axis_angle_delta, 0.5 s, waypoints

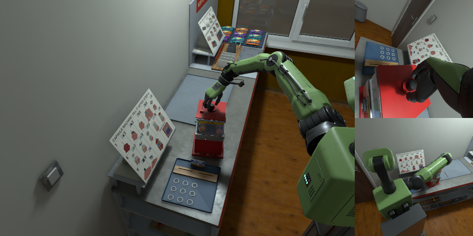R 384 -640 333, 9 -11 -99, 78 63 0, 41, tips 15 19 124, 24 75 125, 6 75 126, -10 40 66. Base. Camera 447 433 1210, 9 -73 -67, -99 -10 -2

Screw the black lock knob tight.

position: 0.0 0.1 0.0; rotation: -0.36 -0.26 0.90 3.3; gripper: 3.5; thumb: 0.0 0.4 0.0; index: 0.0 -0.3 0.0; middle: 0.0 -0.4 -0.1; ring: 0.0 0.0 0.0
base: 0.0 0.0 0.0
